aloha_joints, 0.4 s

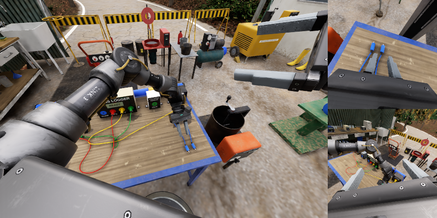R joints 102 45 -39 143 -63 1 -62, 390 -77 546, 41 87 -28, 87 -29 39, 110. L joints 94 4 -135 73 -23 56 -146, 474 8 70, -58 -41 -71, -58 82 0, 29. Torso joints 742. Base. Head 16 48. Camera 126 21 636, 64 18 -74, 28 -96 0
[1.634, 0.065, -2.350, 1.273, -0.410, 0.979, -2.548, 0.27, 1.779, 0.791, -0.682, 2.491, -1.098, 0.016, -1.073, 1.00, 0.742, 0.000, 0.000, 0.000, 0.279, 0.838]

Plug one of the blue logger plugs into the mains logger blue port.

[1.631, 0.059, -2.353, 1.281, -0.409, 0.971, -2.551, 0.27, 1.779, 0.790, -0.682, 2.491, -1.098, 0.016, -1.074, 1.00, 0.742, 0.000, 0.000, 0.000, 0.279, 0.837]
